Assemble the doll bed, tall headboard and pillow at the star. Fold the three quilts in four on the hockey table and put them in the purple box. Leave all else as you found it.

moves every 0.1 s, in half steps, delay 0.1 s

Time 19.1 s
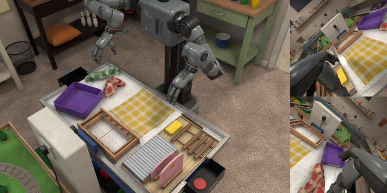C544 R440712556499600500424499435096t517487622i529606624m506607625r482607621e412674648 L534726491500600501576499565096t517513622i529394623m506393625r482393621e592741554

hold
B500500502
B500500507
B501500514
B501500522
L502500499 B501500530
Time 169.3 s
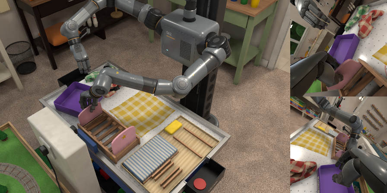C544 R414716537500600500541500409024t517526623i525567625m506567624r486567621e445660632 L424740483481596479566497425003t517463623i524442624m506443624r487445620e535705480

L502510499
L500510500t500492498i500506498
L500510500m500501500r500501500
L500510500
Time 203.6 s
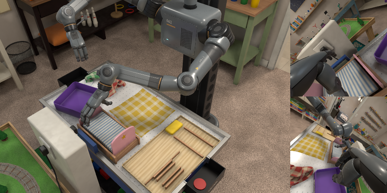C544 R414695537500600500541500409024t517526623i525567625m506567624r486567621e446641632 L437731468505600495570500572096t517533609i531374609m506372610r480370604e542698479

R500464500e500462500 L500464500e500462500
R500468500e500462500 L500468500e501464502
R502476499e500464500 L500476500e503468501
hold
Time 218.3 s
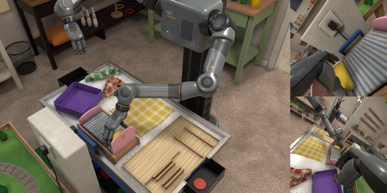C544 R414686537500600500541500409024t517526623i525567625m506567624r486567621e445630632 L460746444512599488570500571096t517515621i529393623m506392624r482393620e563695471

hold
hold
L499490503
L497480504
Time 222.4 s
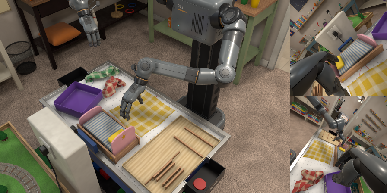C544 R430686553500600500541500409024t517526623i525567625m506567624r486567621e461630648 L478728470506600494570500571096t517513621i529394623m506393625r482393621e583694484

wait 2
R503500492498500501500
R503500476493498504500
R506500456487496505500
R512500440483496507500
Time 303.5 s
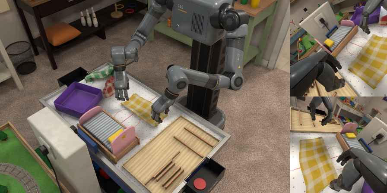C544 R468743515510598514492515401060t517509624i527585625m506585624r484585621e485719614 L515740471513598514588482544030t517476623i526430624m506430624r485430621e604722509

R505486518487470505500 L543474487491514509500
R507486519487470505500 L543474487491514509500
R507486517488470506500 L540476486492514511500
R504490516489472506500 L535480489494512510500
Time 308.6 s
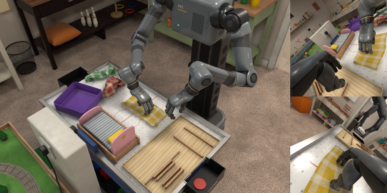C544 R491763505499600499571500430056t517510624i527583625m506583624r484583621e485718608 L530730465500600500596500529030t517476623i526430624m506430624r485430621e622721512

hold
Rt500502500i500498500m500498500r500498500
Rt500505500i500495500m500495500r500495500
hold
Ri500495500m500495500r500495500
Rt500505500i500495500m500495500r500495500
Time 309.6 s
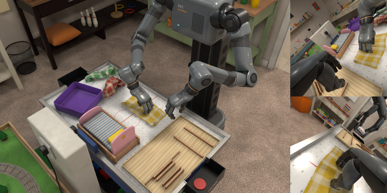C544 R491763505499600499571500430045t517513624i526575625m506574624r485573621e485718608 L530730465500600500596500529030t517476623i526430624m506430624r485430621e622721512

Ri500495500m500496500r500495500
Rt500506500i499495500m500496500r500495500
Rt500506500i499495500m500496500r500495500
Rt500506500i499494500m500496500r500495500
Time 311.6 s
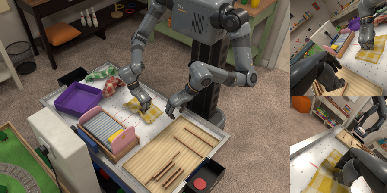C544 R491763505500600499571500430002t517532622i524551624m506550624r487548621e486718608 L530730465500600500596500529030t517476623i526430624m506430624r485430621e622721512

R496510502i499485493
Rt502523492i499484493m500493497
hold
Rt502523491
Rt502524491i499483492m500492496
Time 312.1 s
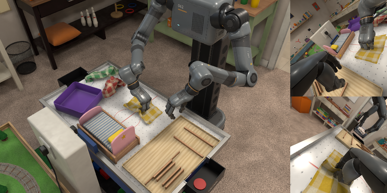C544 R491762505500600499571500430000t517535623i524550625m506549624r487548621e486718608 L530730465500600500596500529030t517476623i526430624m506430624r485430621e622721512

R496508502m500491496
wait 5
R498510501
hold
hold
R496508502
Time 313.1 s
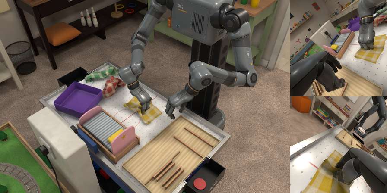C544 R491762505500600499571500430000t517535623i524550625m506548624r487548621e486718608 L530730465500600500596500529030t517476623i526430624m506430624r485430621e622721512

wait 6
R499510503
hold
hold
R496504502
R496496502
R498488501
R500478500
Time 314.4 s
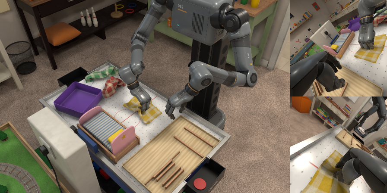C544 R491762505500600499571500430000t517535623i524550625m506549625r487548621e485718608 L530731465500600500596500529030t517476623i526430624m506430624r485430621e622721512

R500466500
R500460500
R500458500502500499500
R500458500
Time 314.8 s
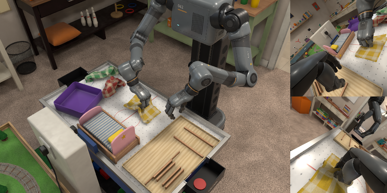C544 R491756505499600499571500430000t517535623i524550625m506548625r487548621e484717608 L530730465500600500596500529030t517476623i526430624m506430624r485430621e622721512

R499458498
R500458500
R500458500
R500460500
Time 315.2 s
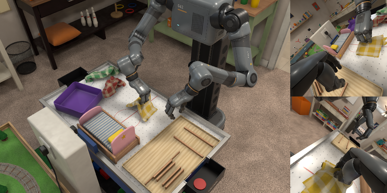C544 R491747505500600500571500430000t517535623i524550625m506548625r487548621e482715606 L530731465500600500596500529030t517476623i526430624m506430624r485430621e622721512

R499460498
R499460498502500499500
R500458500
R500460500
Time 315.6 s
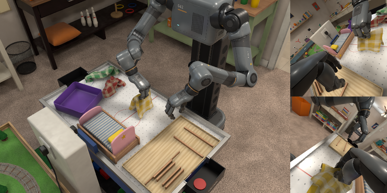C544 R491738505500600500571500430000t517535623i524550625m506548625r487548621e480713605 L530731465500600500596500529030t517476623i526430624m506430624r485430621e622721512

R500464500
R500470500
R500478500
R500484500
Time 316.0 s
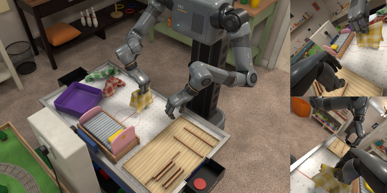C544 R491730505500600501571500430000t517535623i524550625m506548625r487548621e478711603 L530731465500600500596500529030t517476623i526430624m506430624r485430621e622721512

R500492500
hold
hold
hold
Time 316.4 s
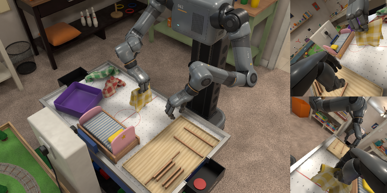C544 R491728505500600501571500430000t517535623i524550625m506548625r487548621e478711602 L530731465500600500596500529030t517476623i526430624m506430624r485430621e622721512

hold
hold
hold
hold
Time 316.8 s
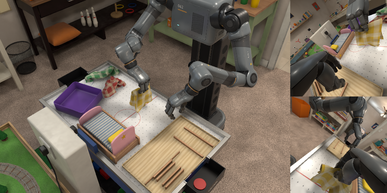C544 R491728505500600501571500430000t517535623i524550625m506548625r487548621e478711602 L530731465500600500596500529030t517476623i526430624m506430624r485430621e622721512

hold
hold
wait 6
R498504501
R497512504499500498500
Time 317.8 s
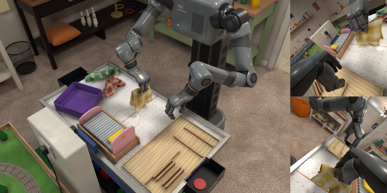C544 R491728505500600501571500430000t517535623i524550625m506548625r487548621e478711602 L530731465500600500596500529030t517476623i526430624m506430624r485430621e622721512

R496518505496500497500
R494524505496500497500
R491530509496500497500
R490534512495500496500
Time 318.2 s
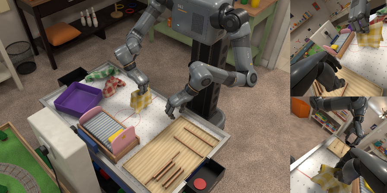C544 R490732506502600499571498430000t517535623i524550625m506548625r487548621e479712605 L530731465500600500596500529030t517476623i526430624m506430624r485430621e622721512

R487534514493500495500
R483534515493500495500
R481530519493500495500
R480528522494500492500
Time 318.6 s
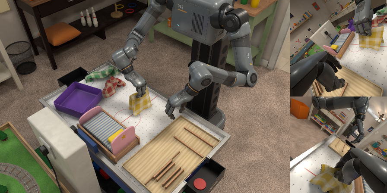C544 R486741509507600493571491430000t517535623i524550625m506548625r487548621e480716612 L530731465500600500596500529030t517476623i526430624m506430624r485430621e622721512

R480528522494500492500
R480528522492500493500
R478528523492500493500
R478528523494500492500
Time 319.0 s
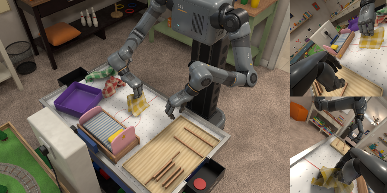C544 R483746513512599488570484431000t517535623i524550625m506548625r487548621e482717616 L530731465500600500596500529030t517476623i526430624m506430624r485430621e622721512

R478528523495500494500e512510519
R479528520495500494500
R480528522495500496500
R478526523495500496500
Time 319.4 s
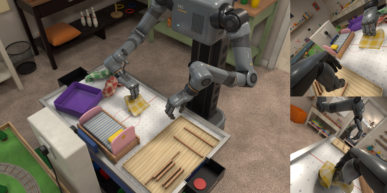C544 R477753518517597484569477432000t517535623i524550625m506548625r487548621e484719622 L530731465500600500596500529030t517476623i526430624m506430624r485430621e622721512

R480526522495500496500
R479526520495500496500
R481524519495500496500
R486520516
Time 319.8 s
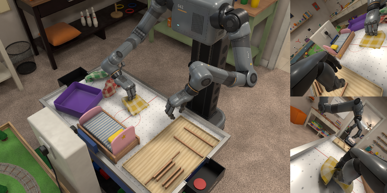C544 R474757522520596481569472433000t517535623i524550625m506548625r487548621e485720624 L530731465500600500596500529030t517476623i526430624m506430624r485430621e622721512

R489516513499502498500
R493510508499500498500
R496506505
R498502501500500500500
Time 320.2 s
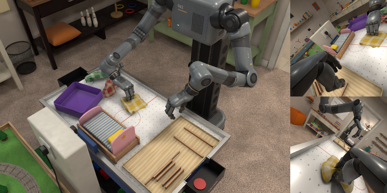C544 R472760524522595479568470433000t517535623i524550625m506548625r487548621e485720625 L530731465500600500596500529030t517476623i526430624m506430624r485430621e622721512

hold
hold
hold
R501494497501500502500
R504484495502500504500
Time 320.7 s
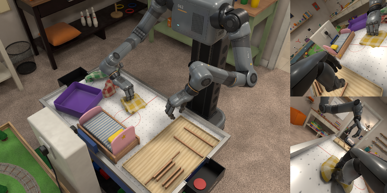C544 R472760524521596480568470433000t517535623i524550625m506548625r487548621e485720625 L530731465500600500596500529030t517476623i526430624m506430624r485430621e622721512

R509472491505500504500
R512464489505500506500
R515456485506500508500
R516448483509500509500
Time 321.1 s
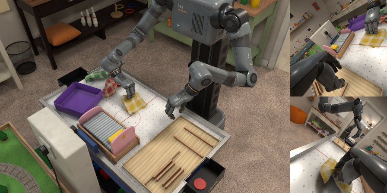C544 R474753522517597483569476432000t517535623i524550625m506548625r487548621e483719625 L530731465500600500596500529030t517476623i526430624m506430624r485430621e622721512

R514442484510500511500
R511440487510502511500
R504440495511510508500
R498440501511516508500
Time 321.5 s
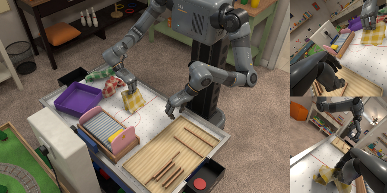C544 R476742520510599490569486429000t517535623i524550625m506548625r487548621e480716622 L530731465500600500596500529030t517476623i526430624m506430624r485430621e622721512

R493442504511518508500
R488444506511520508500
R481448512511522508500
R478456518508522507500
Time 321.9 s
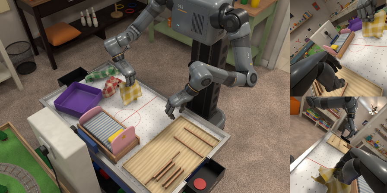C544 R473729521502600497559496419000t517535623i524550625m506548625r487548621e476713621 L530731465500600500596500529030t517476623i526430624m506430624r485430621e622721512

R472466524505522504500
R467476528503526501500
R463488533502526499500e509506529
R459494537500526500500
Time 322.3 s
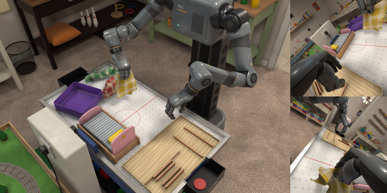C544 R467723526500600500543500410000t517535623i524550625m506548625r487548621e474712625 L530731465500600500596500529030t517476623i526430624m506430624r485430621e622721512

R459496539500526500500
R459498539500526500500
R459498537500526500500
R459496537500526500500
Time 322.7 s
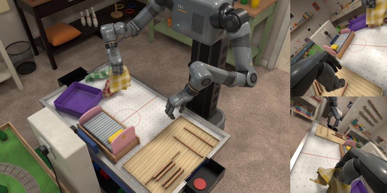C544 R458722535500600499525499403000t517535623i524550625m506548625r487548621e477713632 L530731465500600500596500529030t517476623i526430624m506430624r485430621e622721512

R459496537500526500500
R459496537501528502500
R459496537503528501500
R459498537502526499500
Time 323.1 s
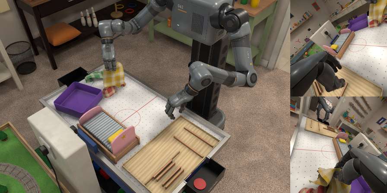C544 R449721543500600500505500400000t516535623i524550625m506548625r487548621e478713639 L530731465500600500596500529030t517476623i526430624m506430624r485430621e622721512

R459498537500526500500
R459498537500526500500
R459496537500526500500e510504515
R459496537501526502500e511504512
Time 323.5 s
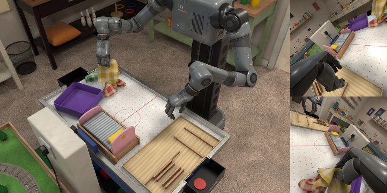C544 R440721551500600500485500401000t516535623i524550625m506548625r487548621e480713644 L530731465500600500596500529030t517476623i526430624m506430624r485430621e622721512

R459496539501526502500
R460496536500526500500
R465496532500524500500
R471498526500520500500
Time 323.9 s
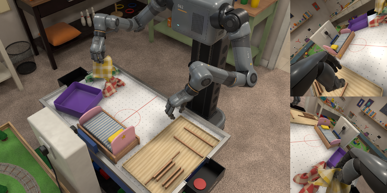C544 R431720558500600499466499406000t516536623i524550625m506548625r487548621e482713647 L530731465500600500596500529030t517476623i526430624m506430624r485430621e622721512

R479498520500514500500
R485498515501510502500
hold
R496500502
